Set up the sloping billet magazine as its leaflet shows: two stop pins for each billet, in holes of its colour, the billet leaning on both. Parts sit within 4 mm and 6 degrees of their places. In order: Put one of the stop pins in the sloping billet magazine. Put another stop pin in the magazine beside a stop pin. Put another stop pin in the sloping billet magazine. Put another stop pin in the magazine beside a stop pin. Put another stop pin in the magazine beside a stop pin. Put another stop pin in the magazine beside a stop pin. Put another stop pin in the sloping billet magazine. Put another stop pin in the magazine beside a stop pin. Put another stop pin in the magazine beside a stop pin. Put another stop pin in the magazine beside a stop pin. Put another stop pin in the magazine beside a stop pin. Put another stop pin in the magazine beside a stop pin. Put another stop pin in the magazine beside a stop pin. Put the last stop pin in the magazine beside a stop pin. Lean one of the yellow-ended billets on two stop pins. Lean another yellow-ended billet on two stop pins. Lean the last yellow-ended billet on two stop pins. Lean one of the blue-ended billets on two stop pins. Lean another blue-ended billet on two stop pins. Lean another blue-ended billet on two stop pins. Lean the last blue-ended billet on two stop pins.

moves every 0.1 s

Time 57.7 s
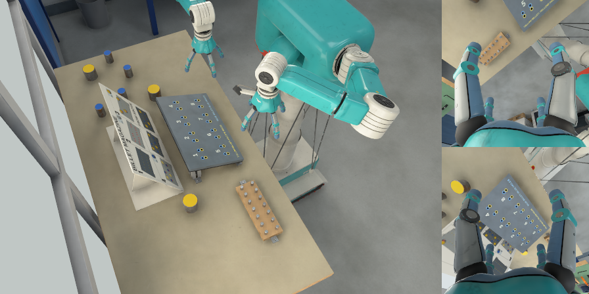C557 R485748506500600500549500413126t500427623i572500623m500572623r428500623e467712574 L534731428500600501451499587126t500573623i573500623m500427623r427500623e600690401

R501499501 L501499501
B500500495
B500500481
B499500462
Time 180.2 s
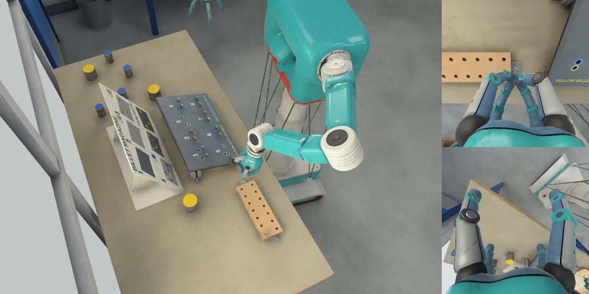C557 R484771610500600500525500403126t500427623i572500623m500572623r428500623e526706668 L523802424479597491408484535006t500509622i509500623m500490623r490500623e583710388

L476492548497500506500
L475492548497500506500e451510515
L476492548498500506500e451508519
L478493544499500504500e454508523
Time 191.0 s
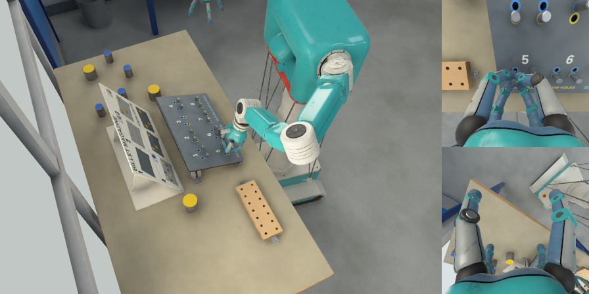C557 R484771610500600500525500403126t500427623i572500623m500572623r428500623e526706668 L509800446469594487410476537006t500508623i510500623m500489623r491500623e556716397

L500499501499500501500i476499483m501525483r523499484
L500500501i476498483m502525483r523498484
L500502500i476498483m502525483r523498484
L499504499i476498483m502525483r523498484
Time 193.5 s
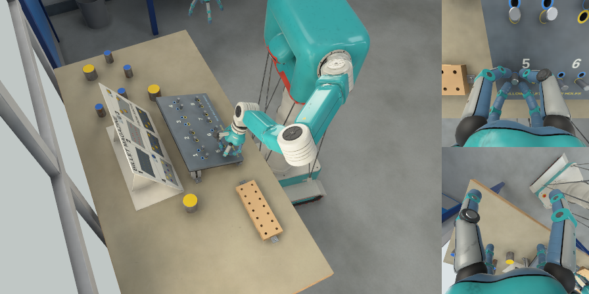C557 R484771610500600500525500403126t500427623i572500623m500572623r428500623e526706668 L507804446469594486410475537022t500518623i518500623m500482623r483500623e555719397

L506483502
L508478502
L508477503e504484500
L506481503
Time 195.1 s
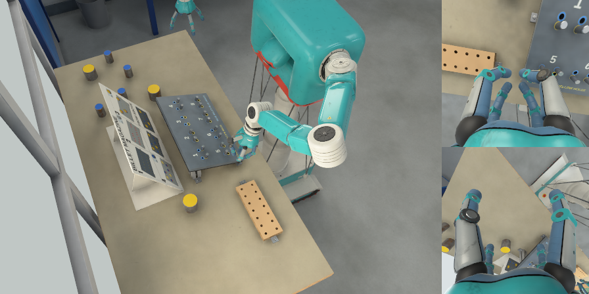C557 R460771586500600500544500410126t500427623i572500623m500572623r428500623e495706654 L520793432472594480405475518022t500518623i518500623m500482623r482500623e573712392

B529507562
B529508557
R500499500 B527509550
B524511542
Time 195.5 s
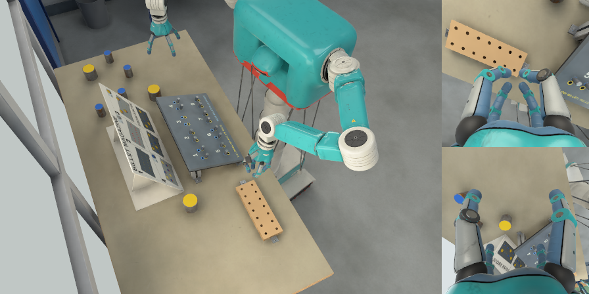C557 R439771552500600500564500423126t500427623i572500623m500572623r428500623e457706626 L532793416477594474403475496022t500518623i518500623m500482623r482500623e594712390

B522513533
B518515522
R501499501 L500499500 B513516511
R501499503 L500498502 B509517498
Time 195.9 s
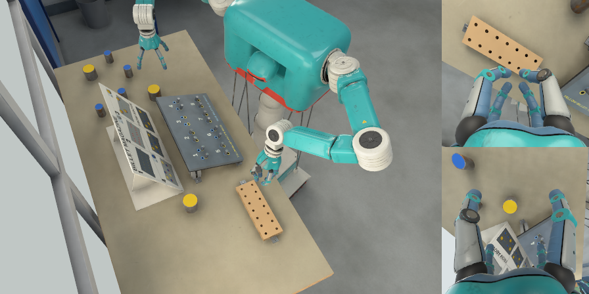C557 R431771536500600500571500429126t500427623i572500623m500572623r428500623e439706608 L537793410480594472404476487022t500518623i518500623m500482623r482500623e604712390

R502498504 L501497503
L501498501
hold
hold
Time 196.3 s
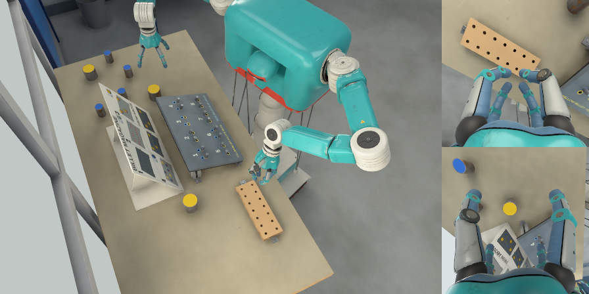C557 R432771538500600500570500428126t500427623i572500623m500572623r428500623e441706609 L536793410479594472404475488022t500518623i518500623m500482623r482500623e602712389

hold
R496498505 L491498499500501500500t500508500i508500500m500492500r492500500 B500500500
R493498509 L480498496501502499500t500516500i516500500m500484500r484500500
R495497509 L470498495501505498500t500523500i523500500m500477500r477500500
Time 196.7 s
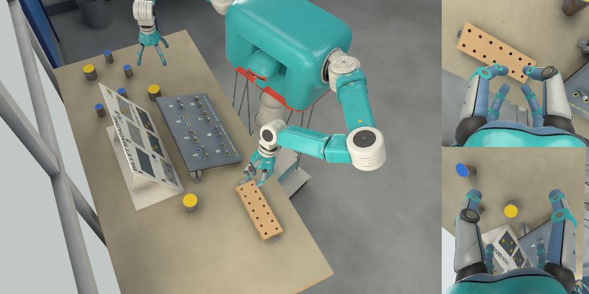C557 R431770542500600500570500428126t500427623i572500623m500572623r428500623e442705611 L531793410480594474403476490042t500529623i527500623m500473623r473500623e599712389

R494499505 L460501492502508497500t500519500i520500500m500480500r480500500
R493500504 L454505490503511496500
R494500507 L453506491503512496500i506500500
R497499507 L454506492503513496500e463506508
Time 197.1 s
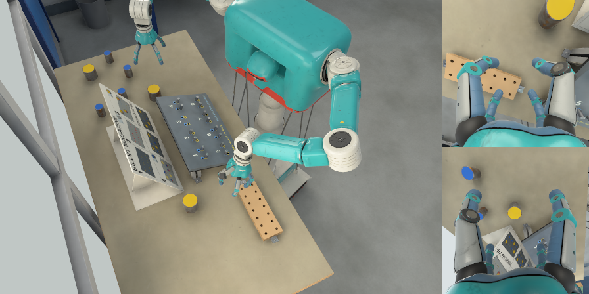C557 R427771543500600500570500428126t500427623i572500623m500572623r428500623e443704612 L510795405482596481402482505073t500544623i543500623m500457623r457500623e584715391

L455508491503514496500
L453509490503514496500
L453508491503514496500
L455505491503512496500
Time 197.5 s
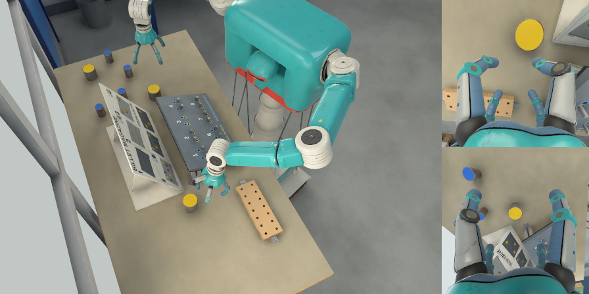C557 R427771543500600500570500428126t500427623i572500623m500572623r428500623e444704613 L489800400485598490404488525074t500544623i543500623m500456623r457500623e567720396

L457503491503511497500
L464503492502508498500
R500499500 L473504494501505499500
L484504496
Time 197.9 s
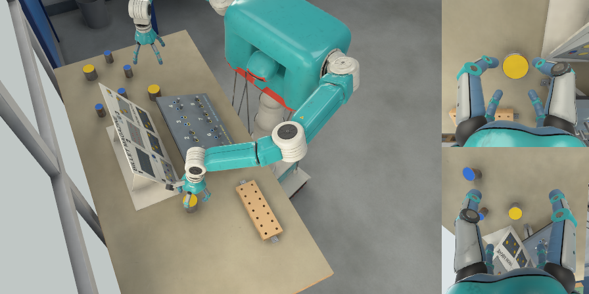C557 R427771543500600500570500428126t500427623i572500623m500572623r428500623e444704613 L475802397487599494407490535074t500544623i544500623m500456623r457500623e552727406

L493504498499501500500
L498503499
L499502500
R501499501
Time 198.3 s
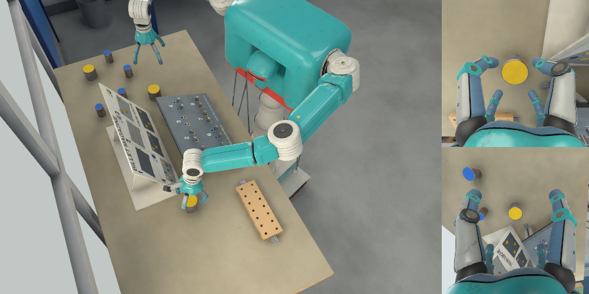C557 R427771543500600500570500428126t500427623i572500623m500572623r428500623e444704613 L473803397488599493407491535074t500544623i544500623m500456623r456500623e549730408

hold
hold
hold
hold
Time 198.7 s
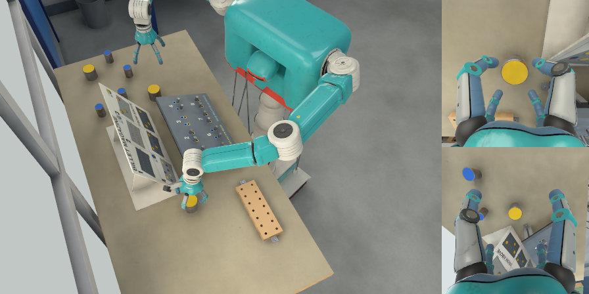C557 R427771543500600500570500428126t500427623i572500623m500572623r428500623e444704613 L473803397488599493407491535074t500544623i544500623m500456623r456500623e549730408

hold
R501498500
R501497500
hold
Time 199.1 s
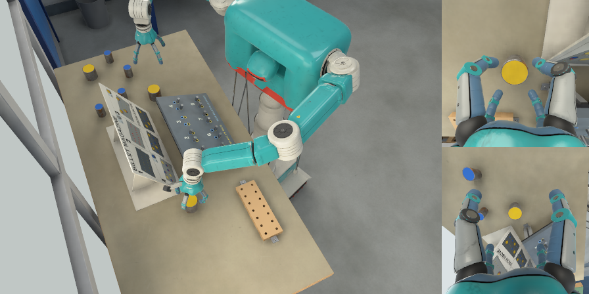C557 R427771543500600500570500428126t500427623i572500623m500572623r428500623e444704613 L473803397487599493407491535074t500544623i544500623m500456623r456500623e549730408

hold
hold
L500505500
L500512499
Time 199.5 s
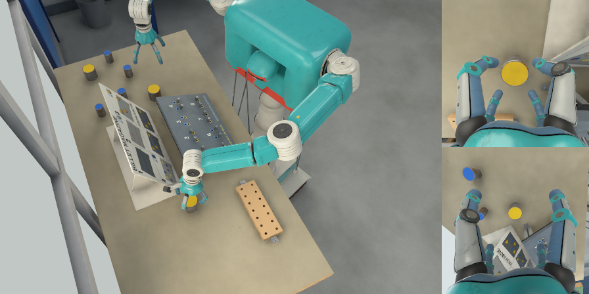C557 R427770543500600500570500428126t500427623i572500623m500572623r428500623e444704613 L473805396488599493407491535074t500544623i544500623m500456623r456500623e549730408

L501516499
L501516500t500496500i496500500m500504500r504500500
R501499501 L501515500t500488500i488500500m500512500r512500500
L500512500t500488500i488500500m500512500r512500500
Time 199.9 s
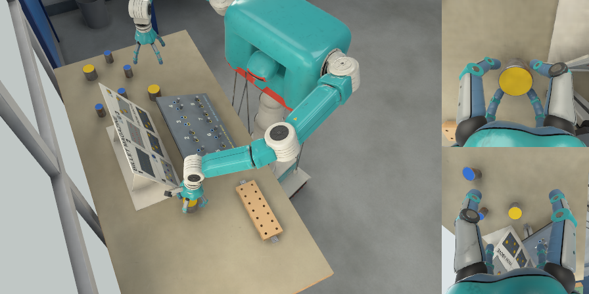C557 R427771543500600500570500428126t500427623i572500623m500572623r428500623e444704612 L473813396488599493407491535060t500537623i537500623m500463623r463500623e548735410

L501506501
L501501501t500490497i486500496m500514496r514500496
L501499500t500478491i469500486m500530487r530500487
Lt500468483i457500473m500542474r543500474
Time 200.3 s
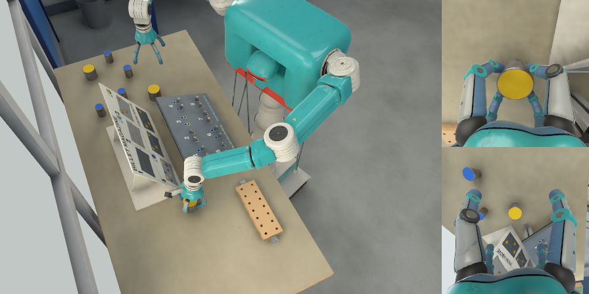C557 R427771543500600500570500428126t500427623i572500623m500572623r428500623e444704613 L473814396487599493407491535049t500532623i532500623m500469622r469500622e547736411

Li458500474m500541475r541500475
Lt500470485i460500476m500539477r539500477
Lt500472486i461500477m500538478r538500478
Li461500478m500537479r538500479
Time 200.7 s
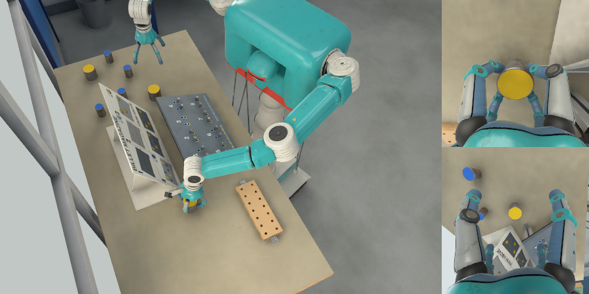C557 R427771543500600500570500428126t500427623i572500623m500572623r428500623e444704613 L473814396488599493407491535049t500531622i531500622m500469622r469500622e547737411

L501495500t500473487i462500479m500537480r537500480
L501489500
L502480502m500536480
L503470506499500502500
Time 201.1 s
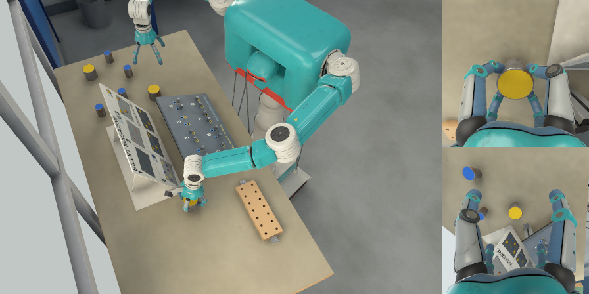C557 R427771543500600500570500428126t500427623i572500623m500572623r428500623e444704612 L474810396488599493407491535049t500531622i531500622m500469622r469500622e548734409

L509459512498500505500
L515452519496500507500
L520452526495500508500i463500479r536500480
L522457533496500509500
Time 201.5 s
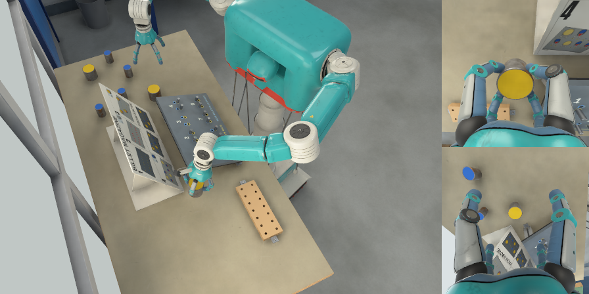C557 R427771543500600500570500428126t500427623i572500623m500572623r428500623e444704612 L481793405478597487408483536049t500531622i531500622m500469622r469500622e559720401

L520461539496500510500
L515467545495501511500
L509475549496501510500
L502483552497500509500
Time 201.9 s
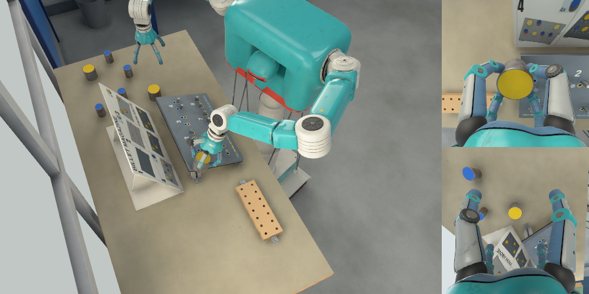C557 R427771543500600500570500428126t500427623i572500623m500572623r428500623e444704612 L485781425463591482412472538049t500531622i531500622m500469622r469500622e564710398

L498490547498499507500
L498494538498500505500e482497512
L499496525499500503500e486498510
L500499514e491502506
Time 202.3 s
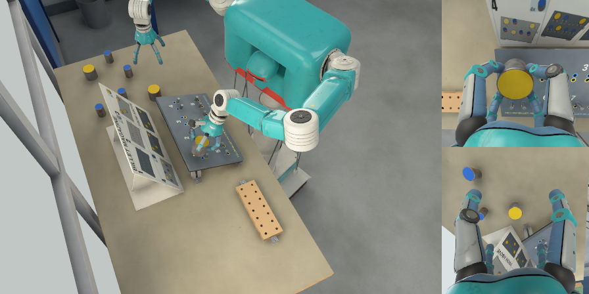C557 R427771543500600500570500428126t500427623i572500623m500572623r428500623e444704612 L484781439458588480414467538049t500531622i531500622m500469622r469500622e557709403

L500499506e496501503
L501499503e499500501
Le499500501
hold
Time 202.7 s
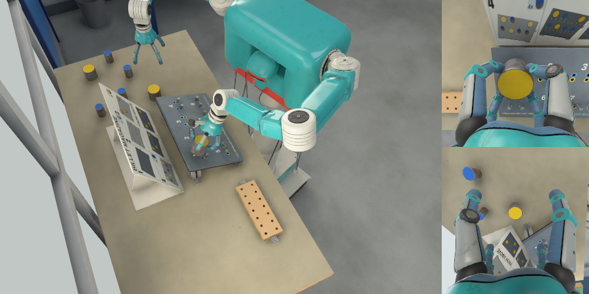C557 R427771543500600500570500428126t500427623i572500623m500572623r428500623e444704613 L483782440458588480413468538049t500531622i531500622m500469622r469500622e555710404

hold
hold
L499502501
L498509501
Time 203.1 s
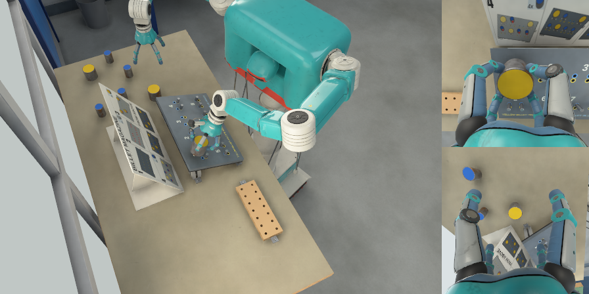C557 R427771543500600500570500428126t500427623i572500623m500572623r428500623e444704612 L483784440458588480413468538049t500531622i531500622m500469622r469500622e555711404

L498511501
L498508500
L500505500
L503504502
